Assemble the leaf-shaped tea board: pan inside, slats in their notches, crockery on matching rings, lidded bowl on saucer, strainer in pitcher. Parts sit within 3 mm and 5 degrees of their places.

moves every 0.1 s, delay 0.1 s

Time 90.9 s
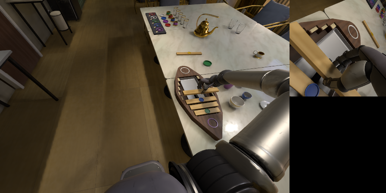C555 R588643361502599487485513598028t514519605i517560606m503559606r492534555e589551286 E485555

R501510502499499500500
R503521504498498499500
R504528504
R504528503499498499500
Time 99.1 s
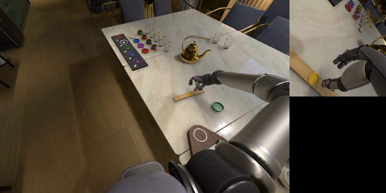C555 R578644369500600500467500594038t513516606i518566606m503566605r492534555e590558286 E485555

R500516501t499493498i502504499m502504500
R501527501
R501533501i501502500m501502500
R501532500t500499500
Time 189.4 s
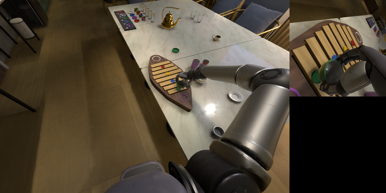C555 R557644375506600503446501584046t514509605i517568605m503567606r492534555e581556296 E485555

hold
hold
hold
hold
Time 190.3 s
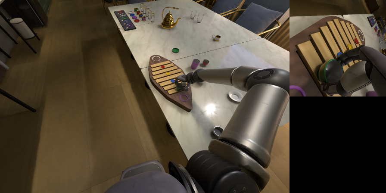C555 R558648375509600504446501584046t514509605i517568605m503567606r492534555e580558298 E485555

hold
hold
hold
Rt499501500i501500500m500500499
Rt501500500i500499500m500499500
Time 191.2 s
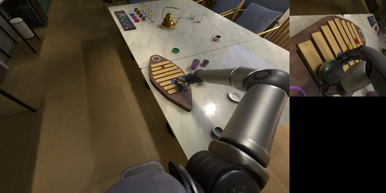C555 R558649375509600504446501584051t514507605i517570605m503570606r492534555e580558298 E485555

Rt499494500i502506500m501508500
Rt499497500m502505499
Ri502502500
hold
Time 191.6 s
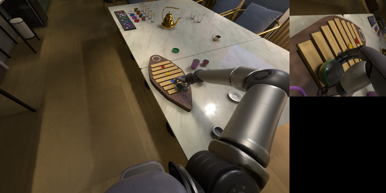C555 R558649375509600504446501584064t513501605i518577605m504578606r492534555e580558298 E485555

Ri501501500
Ri501500500
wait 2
R499492499t499497500i500503500m500503500
R501485499
R508476498500504500500
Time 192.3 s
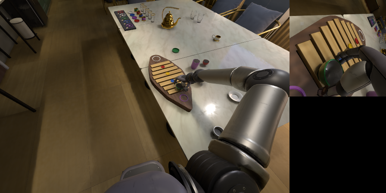C555 R558648375509600504446501584067t513499605i520579605m505579605r492534555e580558298 E485555

R520471497500509501500
R539475495500517502500
R557482493500524503500
R569488492499530504500
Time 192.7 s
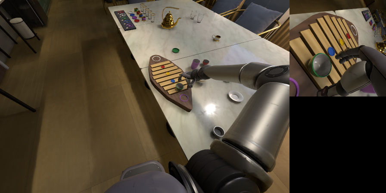C555 R565640374508600503455501589070t512498605i520580605m505580605r492534555e581552295 E485555

R575491491499532504500
R575492491500533504500
R573492491500531504500
R564493492500528503500
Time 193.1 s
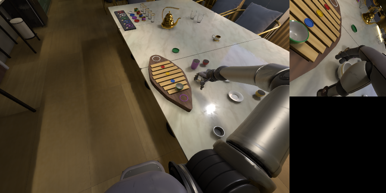C555 R588638372503600501488500599070t512498605i520580605m505580605r492534555e585550290 E485555

R552494493500523502500
R536496496500516501500
R523497497500510501500
R512498498
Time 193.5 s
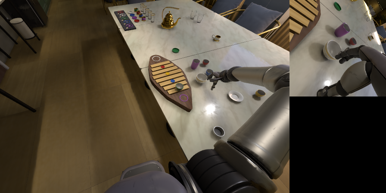C555 R604636370501600500512500599070t512498605i520580605m505580605r492534555e586549288 E485555

hold
R501499499500501500500
hold
hold
hold
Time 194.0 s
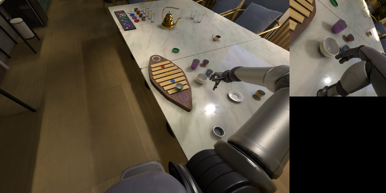C555 R607636370500600500516500599070t512498605i520580605m505580605r492534555e587550288 E485555

B502500499
B507502496
R499499500 B514504492
B522507487
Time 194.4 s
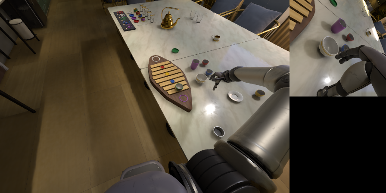C555 R607636370500600500516500599070t512498605i520580605m505580605r492534555e586550288 E485555

B530508483
B538510479
B544512476
B549513472
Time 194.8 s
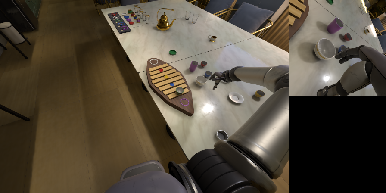C555 R607636370500600500516500599070t512498605i520580605m505580605r492534555e587550287 E485555

B554514469
B559515467
B563517465
B566517463
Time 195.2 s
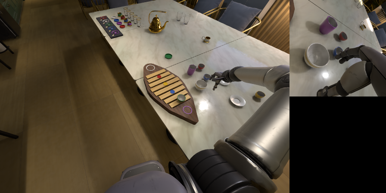C555 R607636370500600500516500599070t512498605i520580605m505580605r492534555e587550286 E485555

B567517462
B568517461
B569518461
B568518462
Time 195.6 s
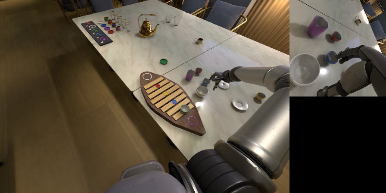C555 R607636370500600500516500599070t512498605i520580605m505580605r492534555e588550286 E485555

B566517463
B564516464
B561515466
B556515468
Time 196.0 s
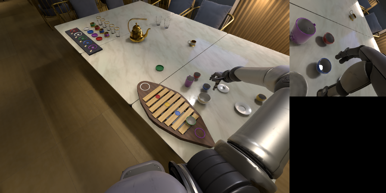C555 R607636370500600500516500599070t512498605i520580605m505580605r492534555e588550286 E485555

B551514471
B545512474
B539510478
B532509482
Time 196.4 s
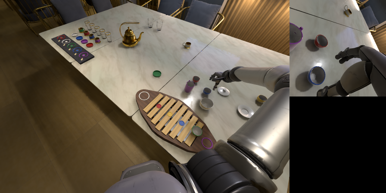C555 R607636369500600500516500599070t512498605i520580605m505580605r492534555e588550286 E485555

B526507485
B518505489
B510503494
hold
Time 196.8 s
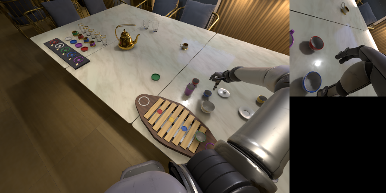C555 R607636369500600500516500599070t512498605i520580605m505580605r492534555e587550287 E485555

hold
hold
hold
hold
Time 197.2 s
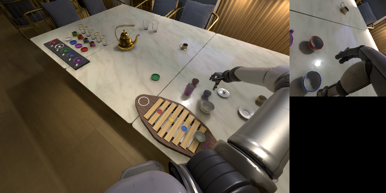C555 R607636370500600500516500599070t512498605i520580605m505580605r492534555e586550288 E485555

R501509499
R504519498500501500500
R505533498
R506541498
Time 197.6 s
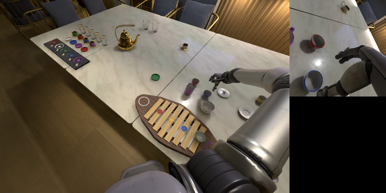C555 R608640369500600500516500599070t512498605i520580605m505580605r492534555e587552288 E485555

R504541498500501500500
R503533498
R501521498
hold
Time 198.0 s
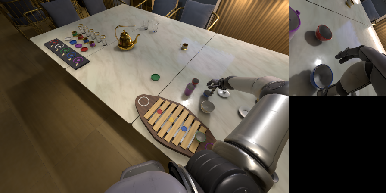C555 R609652369500600500517501599070t512498605i520580605m505580605r492534555e588561290 E485555

hold
hold
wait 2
R499506500
R499514500
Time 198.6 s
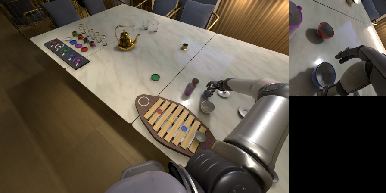C555 R609654369500600500517500599070t512498605i520580605m505580605r492534555e588563291 E485555

R499519500
R499519499
R499513499
hold
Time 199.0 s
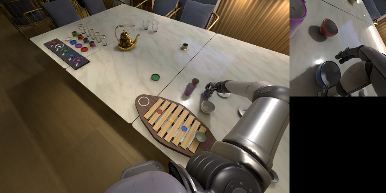C555 R609659369500600500517500599070t512498605i520580605m505580605r492534555e588568292 E485555

hold
hold
hold
Rt501505500i498495500m498494500
Rt502511500i498491501m498490500
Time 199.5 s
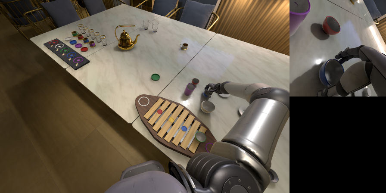C555 R609661369500600500517500599070t512498605i520580605m505580605r492534555e588569292 E485555

Rt502511500i498491501
Ri499493500m500492500
hold
Ri500497499
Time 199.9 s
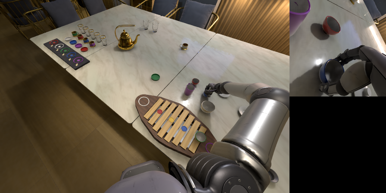C555 R609661369500600500517500599050t514508605i518571606m503571605r492534555e588569292 E485555

Rt500502500i500497499m500497500
Rt500504499i500496499m500496500
Rt500506499i500495499m500495500
Rt500507499i500495500m500495500
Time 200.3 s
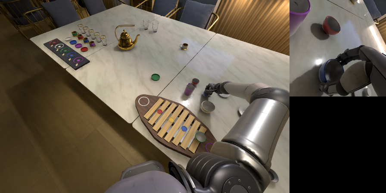C555 R609661369500600500517500599048t514508605i518568605m503568605r492534555e588569292 E485555

Rt500509499i500495500
Rt499511499m501496499
hold
hold
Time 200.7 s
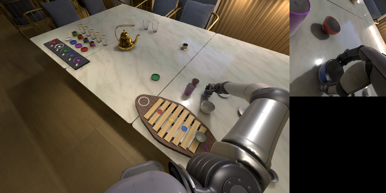C555 R609661369500600500517500599046t515508604i518567605m503567606r492534555e588569292 E485555

R500491499
R499482499
R499467499
R496455499
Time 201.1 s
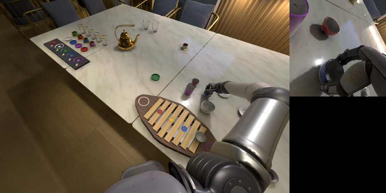C555 R609659369500600500517500599046t514509604i518568605m504567606r492534555e588568291 E485555

R488445494500497500500
R477442488500493499500
R461452478500487499500
R447465471500482500500
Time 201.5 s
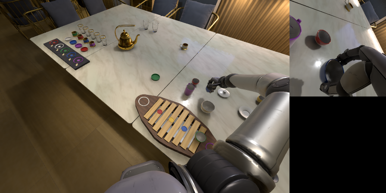C555 R606644368500600500514500599046t514509604i518568605m504567606r492534555e588554288 E485555

R437477467500479500500
R434482466500477500500
R438486469500479500500
R446488473500482500500
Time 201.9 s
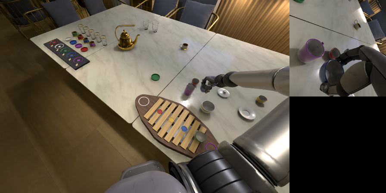C555 R588635359500600500493500600046t514509604i518568605m504567606r492534555e587541281 E485555

R459491480500486500500
R472494486500490500500
R484496492
R492498496
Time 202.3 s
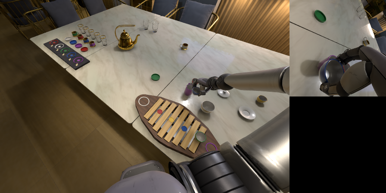C555 R574632352501600501476499597046t514509604i518568605m504567606r492534555e586535277 E485555

hold
hold
hold
hold
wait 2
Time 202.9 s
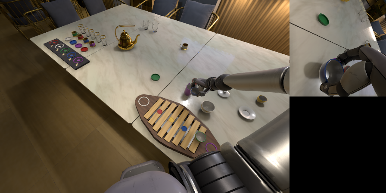C555 R572632351501600501474499597046t514509604i518568605m504567606r492534555e585535277 E485555

R499500500
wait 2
R499499500
hold
R499499500
hold
B499500500
B494505500
B484513499
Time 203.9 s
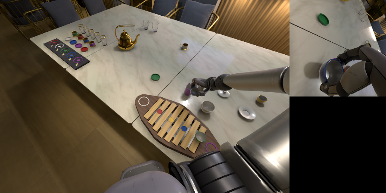C555 R572632351501600501474500597046t514509604i518568605m504567606r492534555e585535277 E485555

R498497497500500500500 B473522498
B464529497
B457534497
B453537497
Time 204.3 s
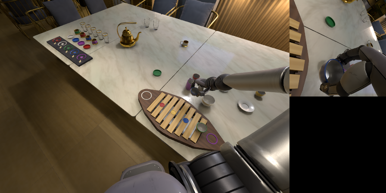C555 R572631351500600500474500597046t514509604i518568605m504567606r492534555e586535279 E485555

B453537497
B457535497
B462530498
B470523498
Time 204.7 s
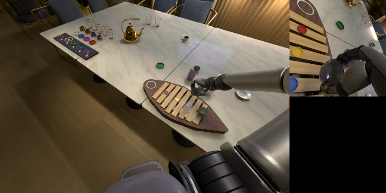C555 R572631352500600501474499597046t514509604i518568605m504567606r492534555e587535280 E485555

R500501502 B481515499
B492507499
hold
hold
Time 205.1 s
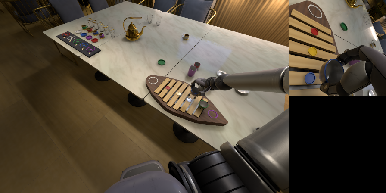C555 R572631352500600501474499597046t514509604i518568605m504567606r492534555e586535278 E485555

hold
hold
hold
hold
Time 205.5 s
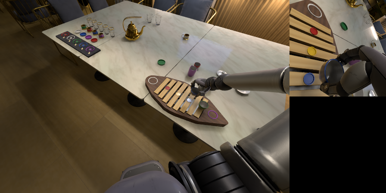C555 R572631351500600500474500597046t514509604i518568605m504567606r492534555e586535277 E485555

hold
R499510500500500499500
R498521500501500497500
R497532500501500495500
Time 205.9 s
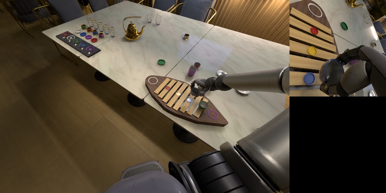C555 R572633351501600500474500597046t514509604i518568605m504567606r492534555e585535277 E485555

R497537500501500495500
R497534500501500496500
R498528500
R499517499
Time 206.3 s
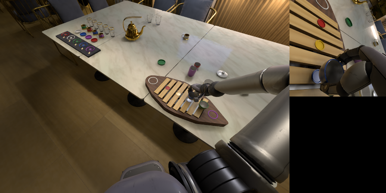C555 R572644351506600501474500597046t514509604i518568605m504567606r492534555e583539285 E485555

hold
hold
hold
hold
R499503500
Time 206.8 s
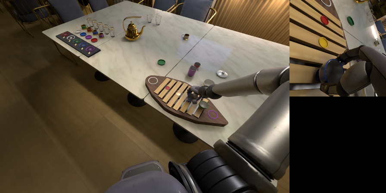C555 R572647351506600502474500597046t514509604i518568605m504567606r492534555e583542287 E485555

R499506500499500499500
R499506500
hold
hold
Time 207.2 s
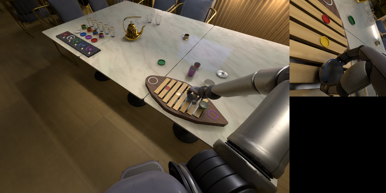C555 R572649351507600501474501597046t514509604i518568605m504567606r492534555e582543289 E485555

hold
hold
Rt499501500i499500500m499500500
R499500499t500501500i500500501m500499500
Rt500499500i500501500m500501500
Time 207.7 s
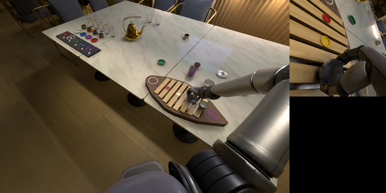C555 R572649352507600501474501597047t514508604i518568605m504568605r492534555e582543289 E485555

Rt500498500i500502500m500503500
Rt500496500i500504500m500504500
Rt500492500i500508500m500509500
Rt500494500i501507500m501508500
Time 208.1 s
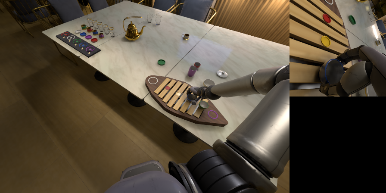C555 R572649351507600501474501597052t513506604i518570606m503570606r492534555e582543289 E485555

Ri502505500
Rt499500501m501502500
Rm501500500
hold
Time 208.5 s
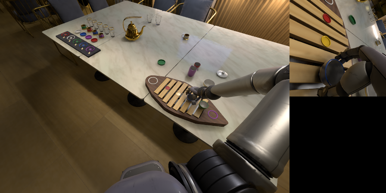C555 R572649351507600501474501597065t513500604i519577606m504578606r492534555e582543289 E485555

Rt500501500
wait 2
R499490500t500497500i500503500m500503500
R499482502
R498472513500498501500
R497469527500496503500
